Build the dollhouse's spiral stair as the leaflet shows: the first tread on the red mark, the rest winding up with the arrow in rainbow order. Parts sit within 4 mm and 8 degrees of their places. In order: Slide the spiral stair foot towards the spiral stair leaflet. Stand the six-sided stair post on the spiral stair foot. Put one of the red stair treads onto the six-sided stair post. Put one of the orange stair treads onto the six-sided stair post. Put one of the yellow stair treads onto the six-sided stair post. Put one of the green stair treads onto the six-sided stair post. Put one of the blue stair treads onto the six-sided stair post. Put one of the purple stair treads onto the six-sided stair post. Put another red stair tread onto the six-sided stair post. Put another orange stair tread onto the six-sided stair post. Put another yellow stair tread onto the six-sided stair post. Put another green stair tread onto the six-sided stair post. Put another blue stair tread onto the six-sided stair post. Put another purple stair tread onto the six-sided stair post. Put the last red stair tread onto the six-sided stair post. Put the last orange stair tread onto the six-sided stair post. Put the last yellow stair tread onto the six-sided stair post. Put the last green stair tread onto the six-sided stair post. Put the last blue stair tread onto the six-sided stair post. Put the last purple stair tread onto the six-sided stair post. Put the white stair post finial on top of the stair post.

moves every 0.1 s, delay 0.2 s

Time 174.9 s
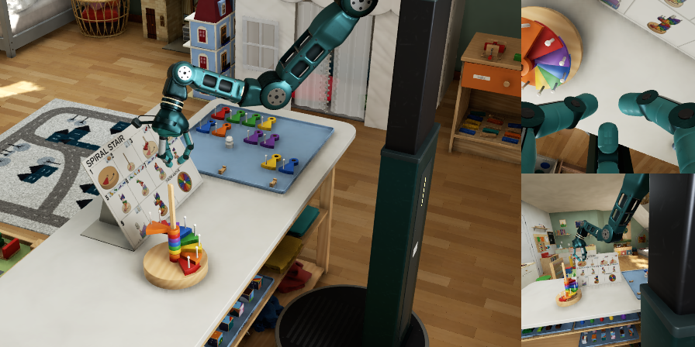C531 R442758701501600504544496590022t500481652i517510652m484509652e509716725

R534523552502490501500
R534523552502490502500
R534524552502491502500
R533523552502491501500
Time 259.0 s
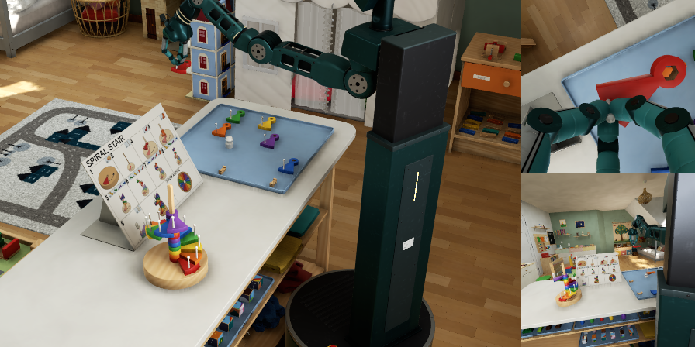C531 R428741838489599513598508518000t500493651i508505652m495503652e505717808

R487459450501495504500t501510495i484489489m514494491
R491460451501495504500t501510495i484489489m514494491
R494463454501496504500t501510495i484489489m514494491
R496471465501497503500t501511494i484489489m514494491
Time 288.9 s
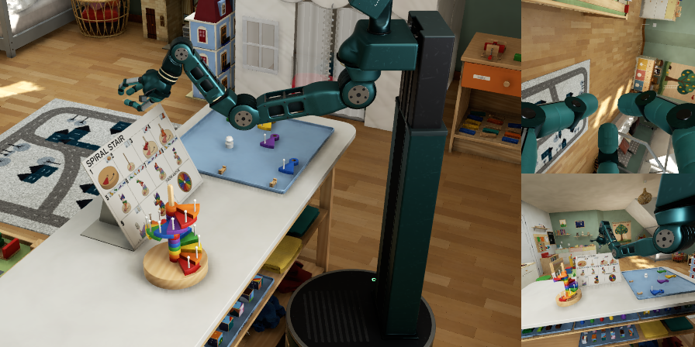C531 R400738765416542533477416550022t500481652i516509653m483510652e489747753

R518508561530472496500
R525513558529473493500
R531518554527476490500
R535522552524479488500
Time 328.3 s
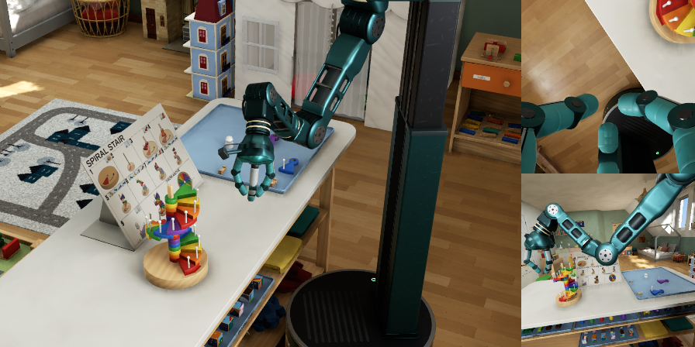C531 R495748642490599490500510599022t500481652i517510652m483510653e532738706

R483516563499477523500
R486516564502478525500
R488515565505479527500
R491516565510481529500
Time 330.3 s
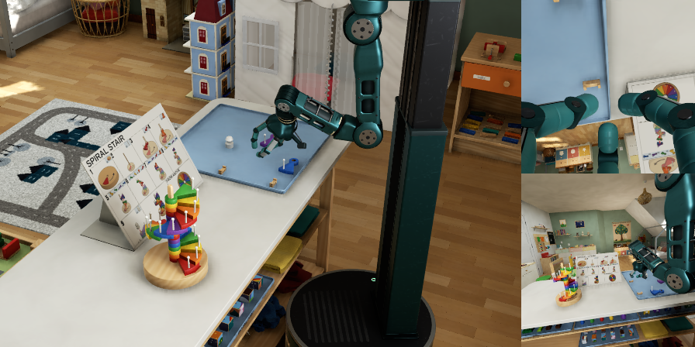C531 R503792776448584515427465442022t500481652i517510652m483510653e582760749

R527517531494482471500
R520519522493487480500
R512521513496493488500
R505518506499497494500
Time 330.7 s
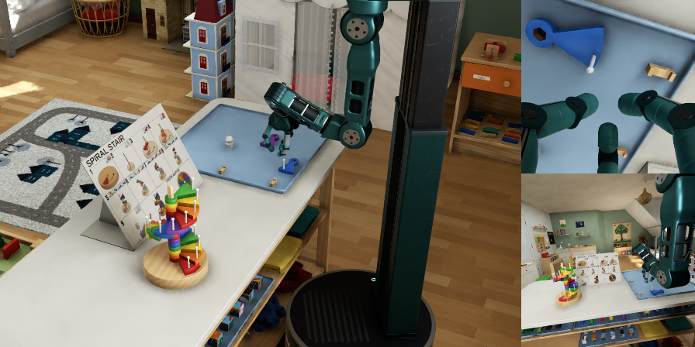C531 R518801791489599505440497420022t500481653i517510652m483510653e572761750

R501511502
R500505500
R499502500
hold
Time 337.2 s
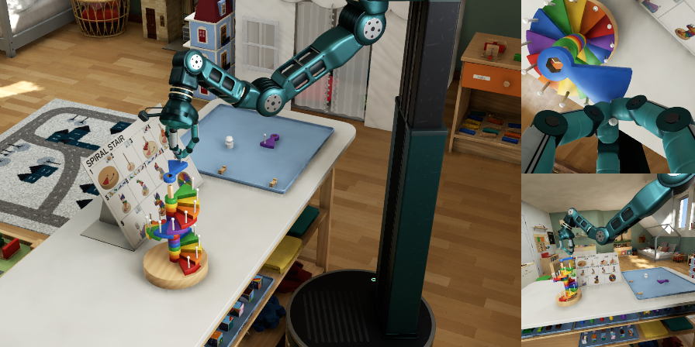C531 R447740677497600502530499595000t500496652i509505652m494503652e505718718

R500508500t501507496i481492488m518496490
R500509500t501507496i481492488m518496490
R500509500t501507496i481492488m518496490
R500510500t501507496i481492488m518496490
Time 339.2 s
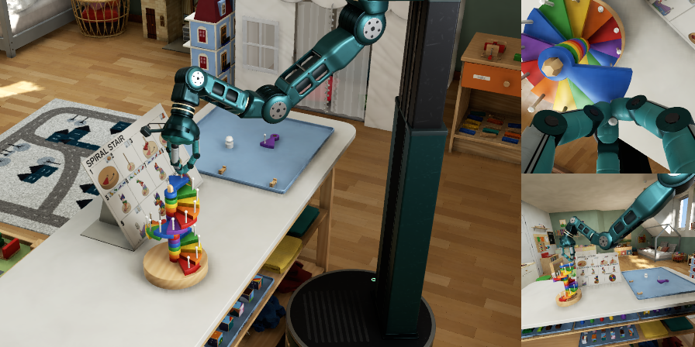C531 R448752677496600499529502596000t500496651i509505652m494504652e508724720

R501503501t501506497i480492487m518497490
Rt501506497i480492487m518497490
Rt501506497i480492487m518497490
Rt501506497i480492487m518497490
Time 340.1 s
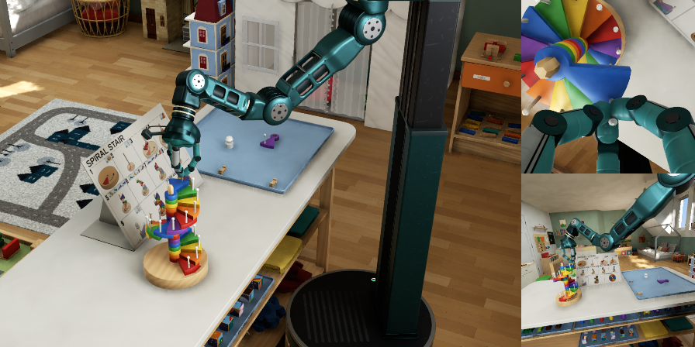C531 R448754677496600498529503596000t500495652i509505652m493504652e509726721

Rt500498499i501501499m499501499
Rt500497499i501501499m498501499
Rt500491500i505503500m494503500
Rt500488501i509505500m491505500
Ri507504501m493504501
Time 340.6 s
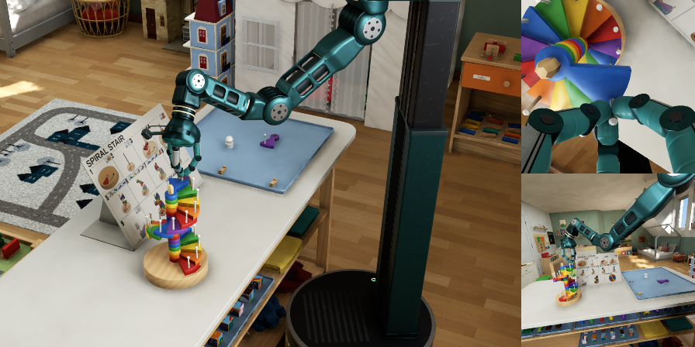C531 R448754677496600498529503596003t500493651i511507652m492505652e509726721

Ri503502501
Rt500498500i499499500
Ri498499500
R500499500
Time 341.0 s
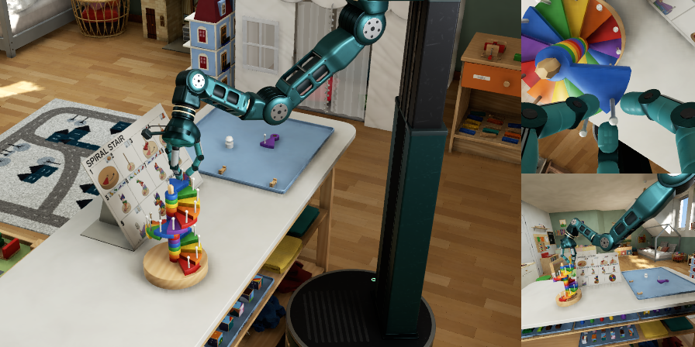C531 R448754677496600498529503596022t500481652i518510652m484509652e509726721

R500495500
R501490502
R503482507
R505476516499498502500
R510480531498492506500
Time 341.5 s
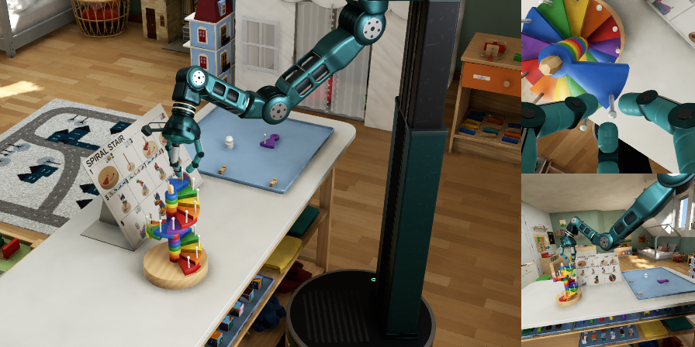C531 R448752678496600498529503596022t500481652i517510652m484509652e508725721

R515492545497486511500
R520508556498479518500
R523520562500474524500
R525525563504473527500
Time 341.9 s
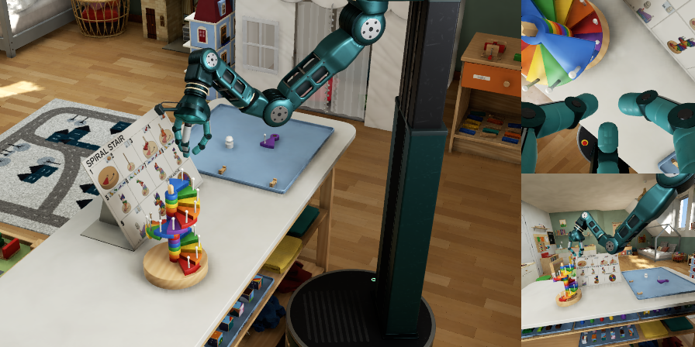C531 R453745693483598493513509599022t500481652i517510652m484509652e510731728

R525525562509474529500
R524525560514476529500
R524525559519478528500
R523525557524481525500
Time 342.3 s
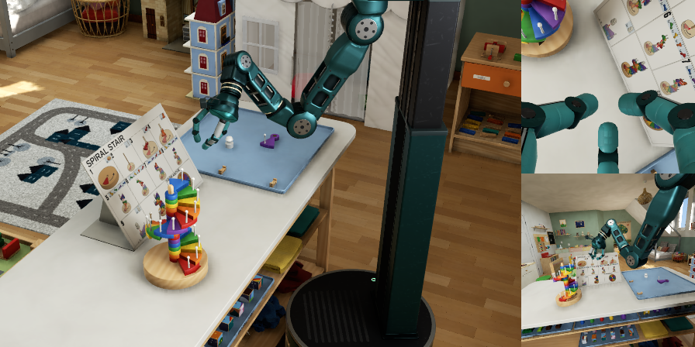C531 R462754720447584487472497596022t500481652i517510652m484509652e531750746

R523525557528484522500
R522525557533487516500
R523525558538488510500
R523525559540489502500
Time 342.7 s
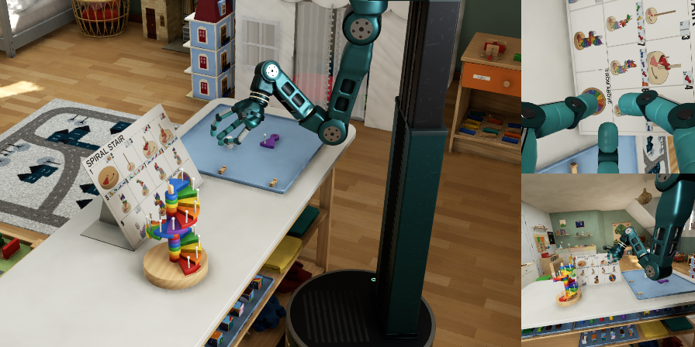C531 R471764746422563496457452576022t500481652i517510652m484509652e557760752

R522525560540490495500
R522525560539490488500
R521525561537490483500
R521525561533489476500
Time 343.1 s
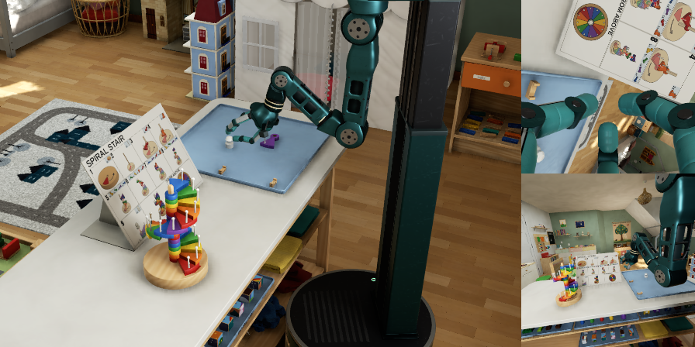C531 R481774772420558517448420529022t500481652i517510652m484509652e571761750

R520524561528487470500
R519524562521484466500
R519524563513481462500
R519524563504478460500
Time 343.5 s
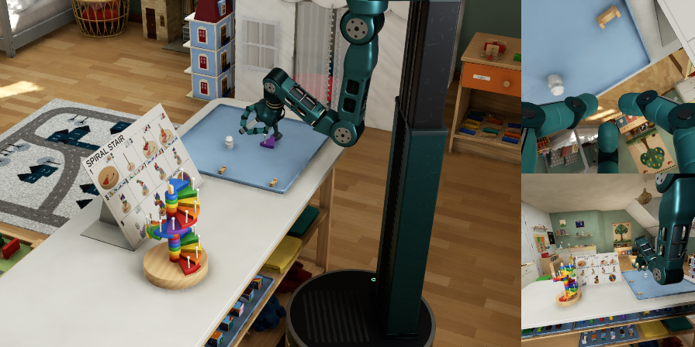C531 R489784795436570531424436487022t500481652i517510652m484509652e567761752

R519524563496476461500
R519523561489475466500
R519523554486476472500
R515524538489483482500
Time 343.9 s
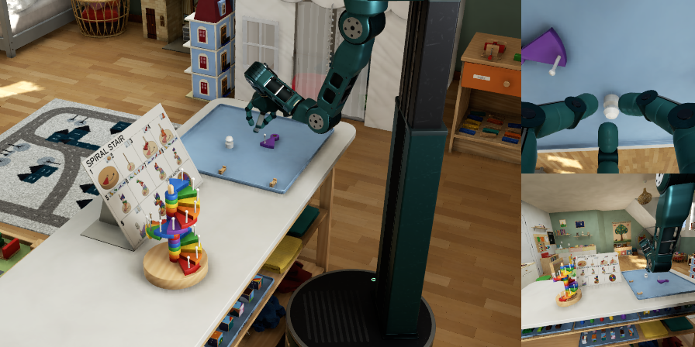C531 R498795822473594521412485454022t500481652i517510652m484509652e550757765

R510524522493490490500
R505519509497495495500
R502512502
hold
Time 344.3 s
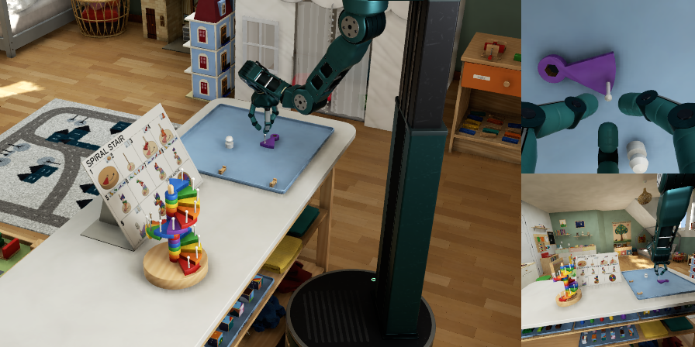C531 R505807839500600499426499433022t500481652i517510652m484509652e540749781

hold
R500502500
R500510499t500504500i496498500m504498500
R500517498
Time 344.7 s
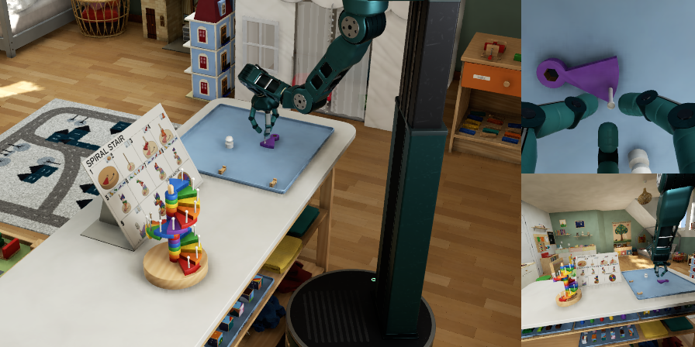C531 R506809839500600500426500433022t500481652i517510652m484509652e540748781

R500513498t500504500i496498500m505497500
R500505499t500504500i496498500m505497500
Rt500504500i496498500m505497500
R500499500t500504500i496497500m505497500
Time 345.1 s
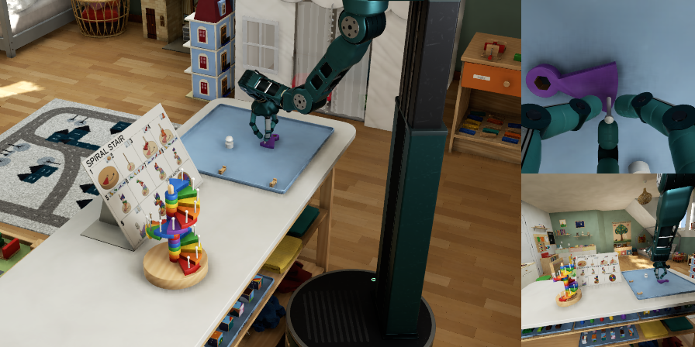C531 R506814839500600500426500433013t500485652i513508652m488507653e539748781

R500495500t500504500i495497500m505497500
R500489500t500504500i495497500m505497500
R500480501t500505500i495497499
R500470501t500503498i495497497m505497496
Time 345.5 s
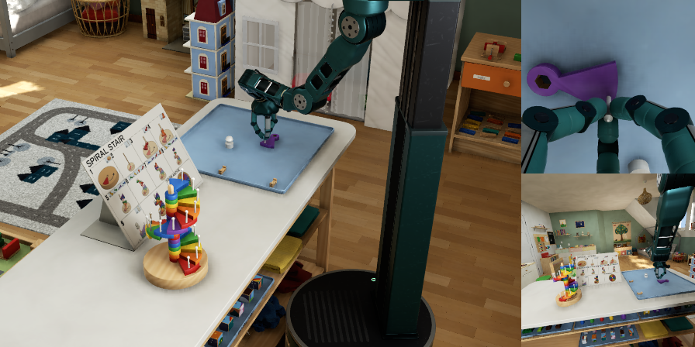C531 R506813839500600500426500433003t500489652i509505653m492504653e540748781

R500463500t500507495i489494492m511493491
R501462499t500512492i484491488m517490487
R500469499i484491489
R500480500m515491490
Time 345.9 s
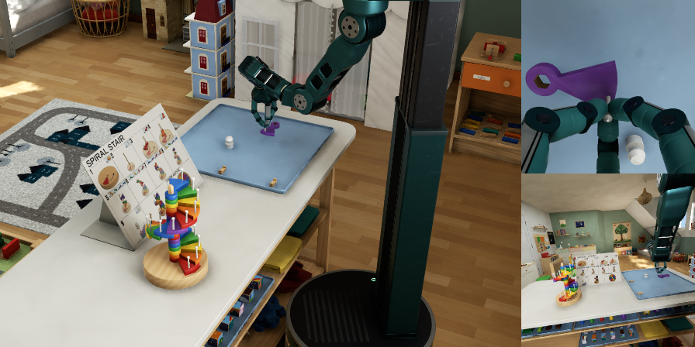C531 R506799839500600500426500433000t500491652i507504652m494503652e540748781

R500490500
hold
hold
hold
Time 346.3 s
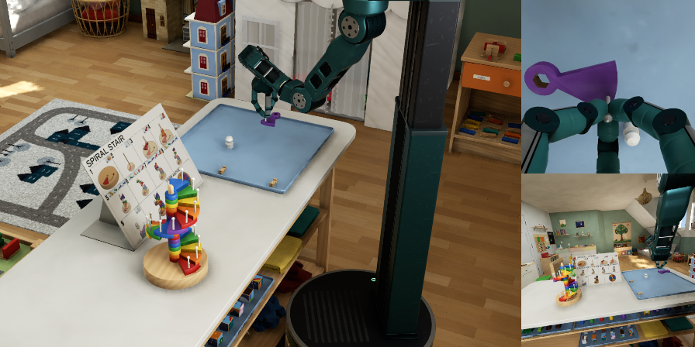C531 R506791839500600500426500433000t500491651i507504652m495503652e539748782

hold
R494497493500503502500
R487493484501506506500
R477491471505509513500
R468491459509513520500
R465493450511517527500
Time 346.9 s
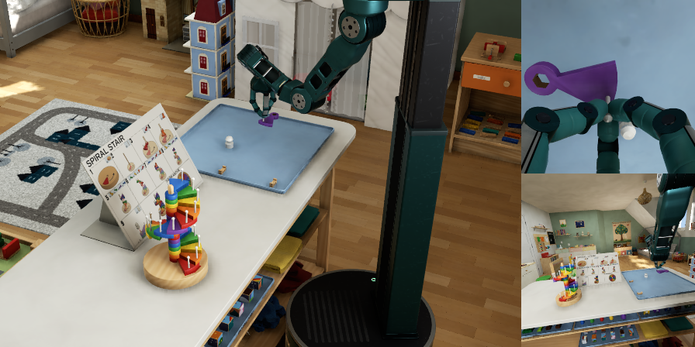C531 R503790835496600501423498436000t500491651i507504652m495503652e539748780

R465493446509519532500
R468493444501519534500
R472493443493519533500
R473492442484519531500
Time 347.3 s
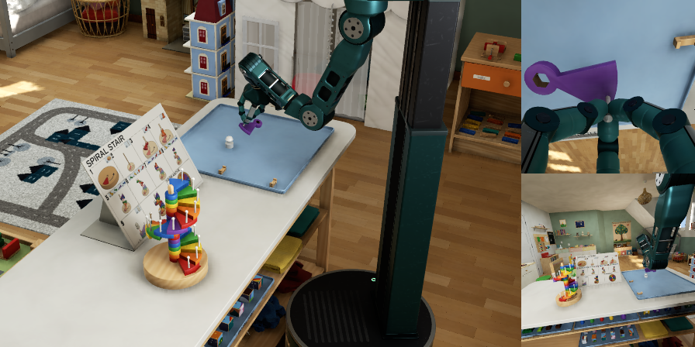C531 R487786815461590520415474454000t500491651i507504652m495503652e547756765

R473490443477517527500
R470486445471516523500
R467482448467515519500i485490490m514491491
R464479450464515513500
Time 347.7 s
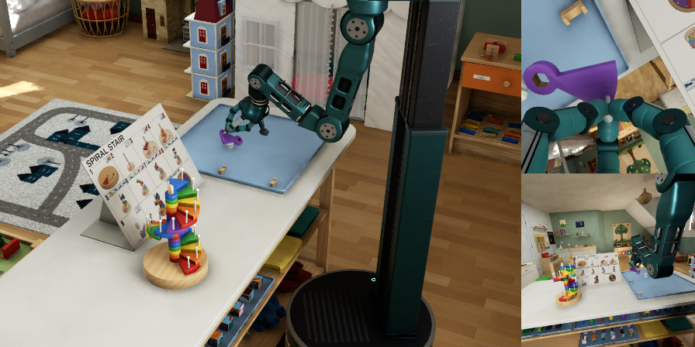C531 R476782793433571522425436482000t500491651i507504652m495503652e557759756

R463477451462515507500
R463476452463516501500
R463473452465517494500i485490490m514491491
R464470452468517488500i485490490m514491491
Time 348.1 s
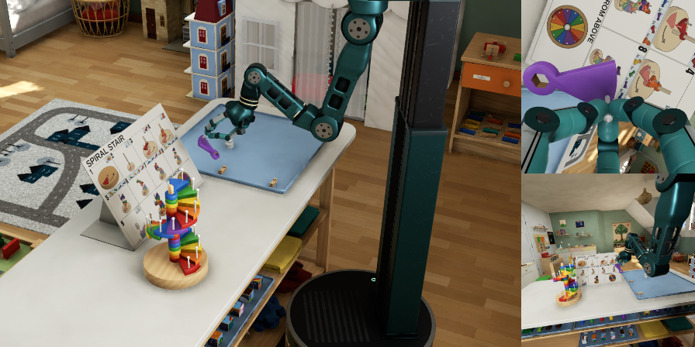C531 R460773767421561506446426541000t500491651i507504652m495503652e550758756

R466468451472517484500i485490490m514491491
R468468450476518480500i485490489m514491490
R471467448480519478500i485490489m514491490
R476468445485520476500i485490489m514491490
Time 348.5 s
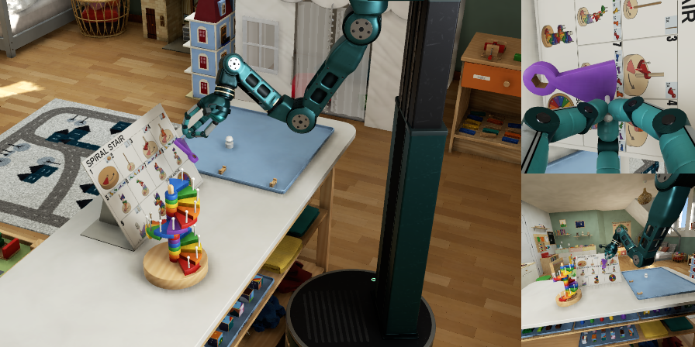C531 R445761746432573495455464582000t500491651i507504652m495503652e530750756

R480470442489520475500i485490490m513491491
R485473439494520476500i485490490m513491491
R488476438498520476500i486490490m513491491
R492481440502518479500i485490490m513491491
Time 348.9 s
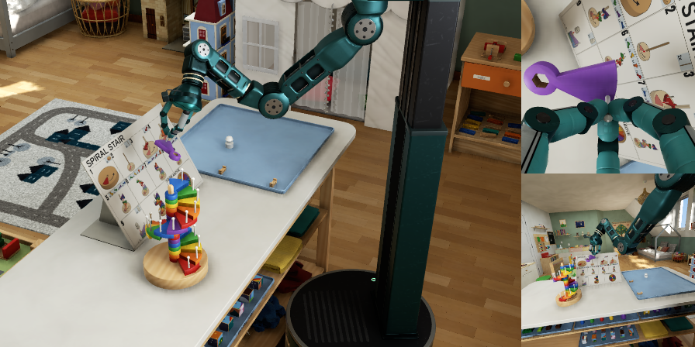C531 R436750725456590493473495596000t500491651i507504652m495503652e508733746

R495485447504516482500i485489490m513491491
R498492463503511488500i486489490m513491491
R499497480502506495500i485489490m513491491
R500499493501502499500i485489490m513491491
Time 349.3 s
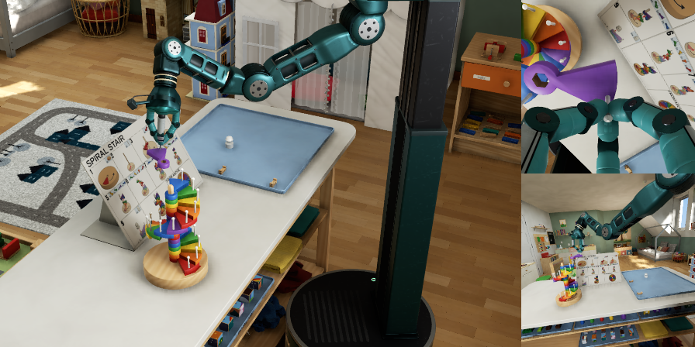C531 R433740696492600501503499600000t500491651i507504652m495503652e496710729

Ri485489490m513491491
Ri486489489m513491490
Ri486489489m513491490
Ri486489489m513491490
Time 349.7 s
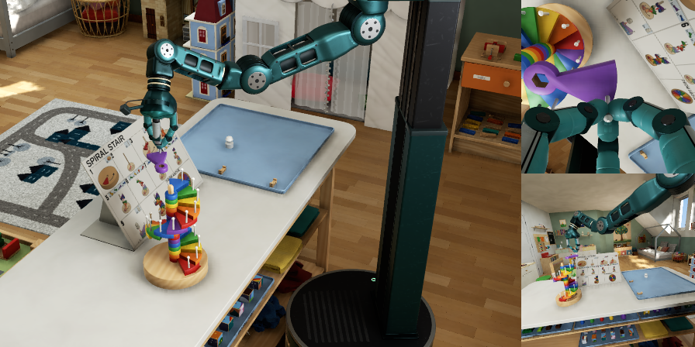C531 R433739691497600504508496600000t500491651i507504652m495503652e495704725

Ri486489490m513491491
R502500496i486489490m513491491
R506500488501500499500i486489490m513491491
R510500481i486489490m513491491
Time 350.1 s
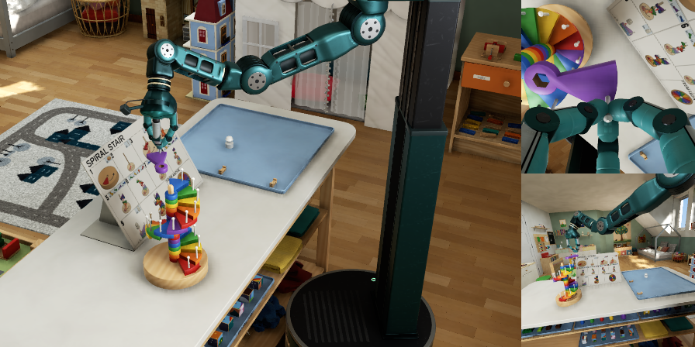C531 R433740691497600504508497600000t500491651i507504652m495503652e495705725

R512500477501500499500t500512493i486489490m513491491
R512501479501499499500i486489490m513491491
R509501484i486489490m513491491
R505503491i486489489m513491491
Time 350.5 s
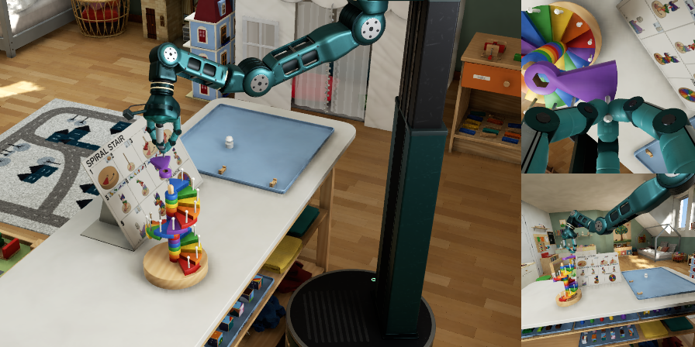C531 R437740684498600505508495600000t500491651i507504652m495503652e497705721

R502505497i486489489m513491491
R500506500i486488490m513491492
R500507500i486488490m513491491
R500508500i486488490m513491491
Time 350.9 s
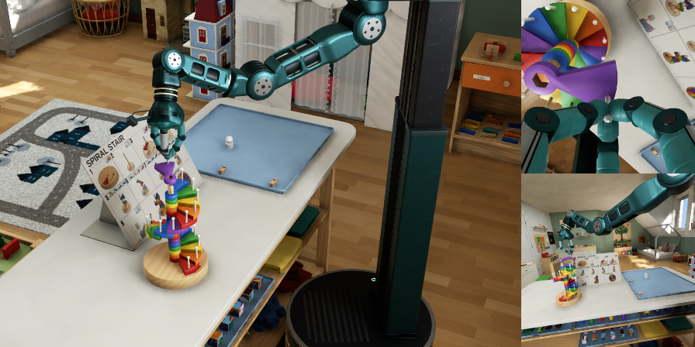C531 R439741679499600506507495600000t500492651i507504652m495503652e498706718

R500509500i486488490m513491491
R500510500i486488490m513491491
R500511500i486488490m513491491
R500509500i486488490m513491491
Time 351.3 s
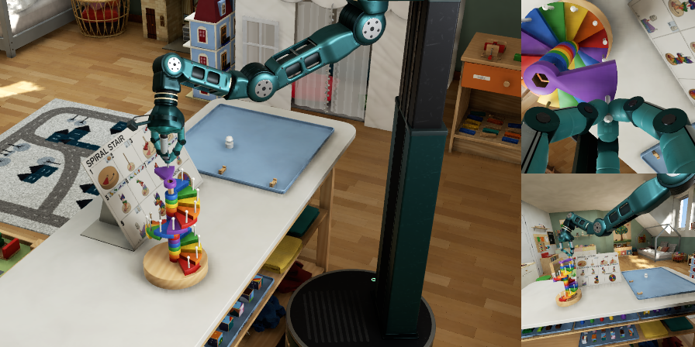C531 R439745679499600505507495600000t500492651i507504652m495503652e498707719

Ri486488490m513491491
Ri486488490m513491491
Ri486488490m513491491
Ri486488490m513491491
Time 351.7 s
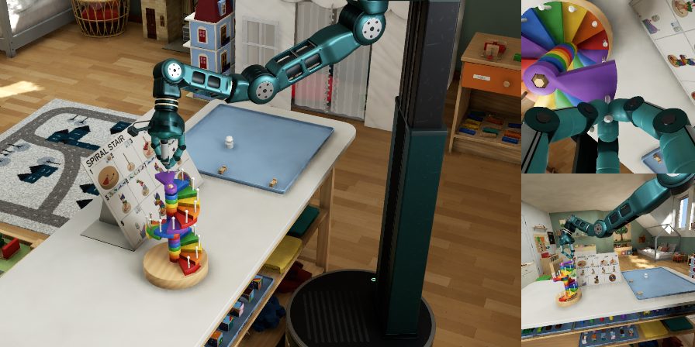C531 R439748679499600505507495600000t500492651i507504652m495503652e499709719

R500501500500501500500i486488490m513491491
R500502500i486488490m513491491
R500504500499501499500i486488490m513491491
R500505501i486488490m513491491
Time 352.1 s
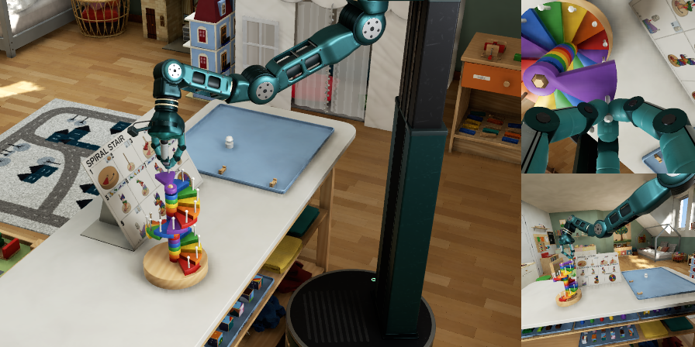C531 R439748679499600505508495600000t500492651i507504652m495503652e499709719

R500505502i486488490m513491491
R500503501i486488490m513491491
Ri486488490m513491491
R500501500i486488489m513491491
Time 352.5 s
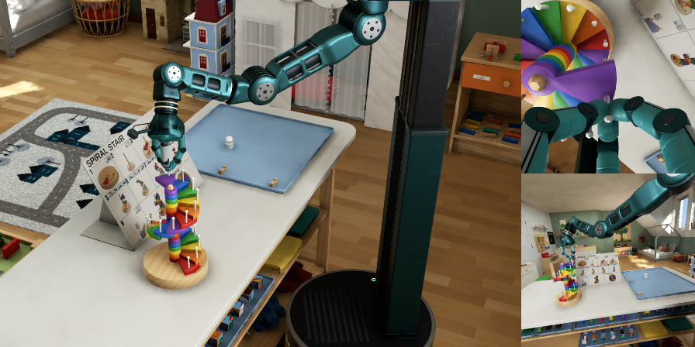C531 R439751679500600505508495600000t500492651i507504652m495503652e499710719

Ri486488489m513491491
Ri486488489m513491491
Ri486488490m513491491
Rt500506497i493493495m507495496
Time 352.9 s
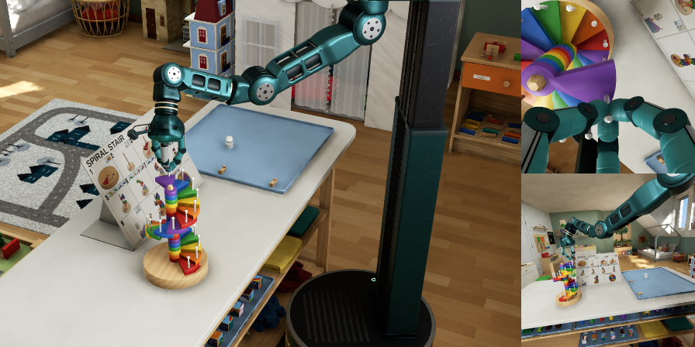C531 R439751679500600504508496600000t500492651i507504652m495503652e499710719

R500499500t500501500i499500500m501500500
Rt500499500i501500500m499500500
Rt500498500i501501500m499501500
Rt500498499i501501499m498501499
Rt500498499i502501499m498501499
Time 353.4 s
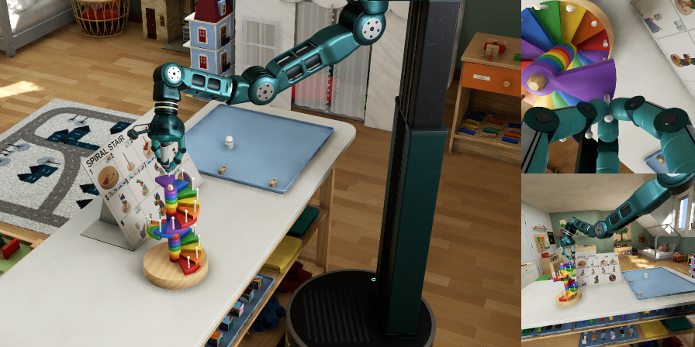C531 R439751679500600505508496600002t500490652i509505653m494504653e499710719

Rt500491500i507504499m490506499
Rt500486501i512507500m486508500
Rt500482501i515509501m483510501
Ri512507501m487508501
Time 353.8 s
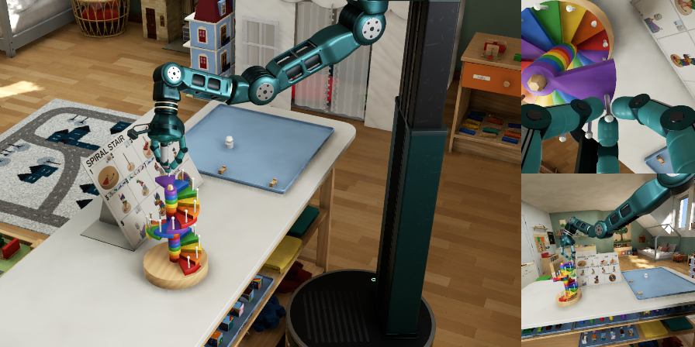C531 R439751679500600505508496600013t500484651i513507651m489507651e499710719

hold
hold
hold
hold
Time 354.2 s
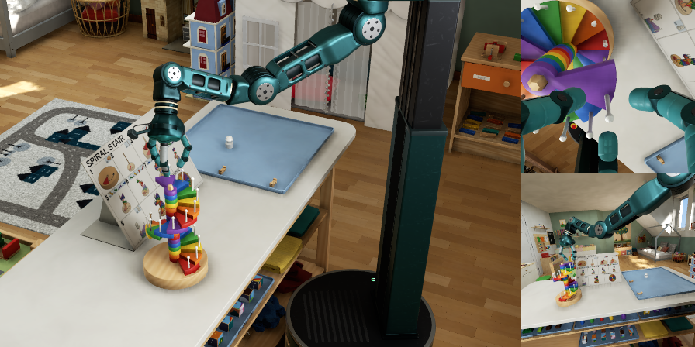C531 R439751679500600505508496600045t500469652i526515652m473515653e499710719

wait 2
R500497500
R500494501
R500487504
R499478509
R499476521500501499500
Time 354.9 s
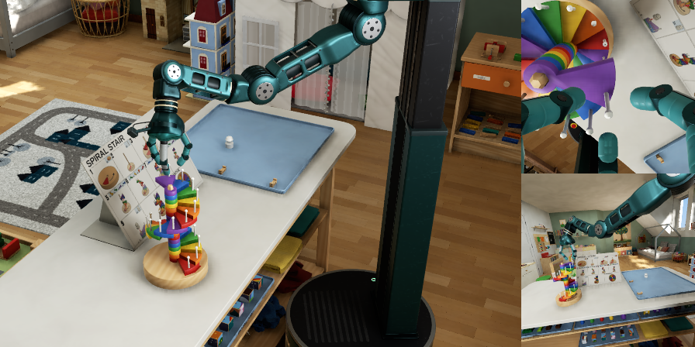C531 R439749680500600505508495600046t500469652i527515652m473516653e499709719

R500482536501502498500
R502496549502505498500
R504512556503508497500
R506524559503511497500
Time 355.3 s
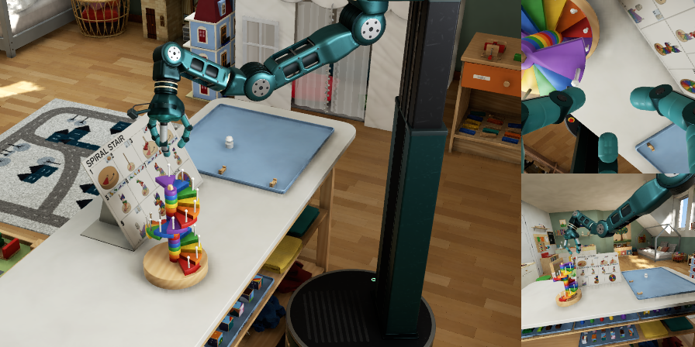C531 R439740691501600505511495599046t500469652i527515652m473516653e497709724

R507529560502513498500
R509531560502514498500
R511531560502515497500
R513530559501516498500
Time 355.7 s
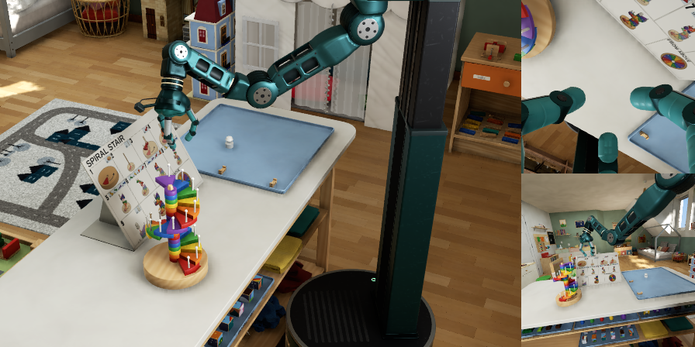C531 R441749714504600507525492597046t500469652i527515652m473516653e500721737

R515529559501517498500
R518528559501518498500
R520527558500519499500
R521525559500521499500
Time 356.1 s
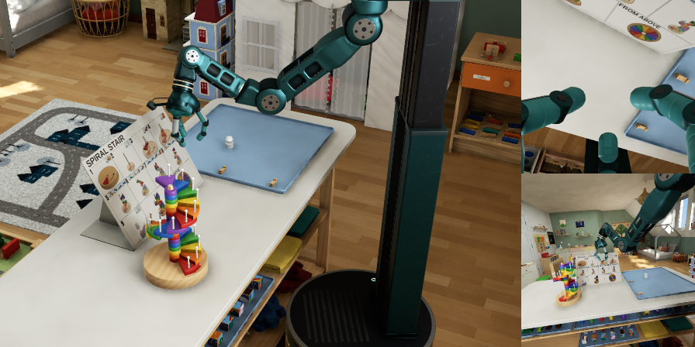C531 R448764744510599507550489586046t500469652i527515652m473516653e508733751

R521524560500522498500
R519523560500524498500
R517522560500526499500
R515521561500527500500
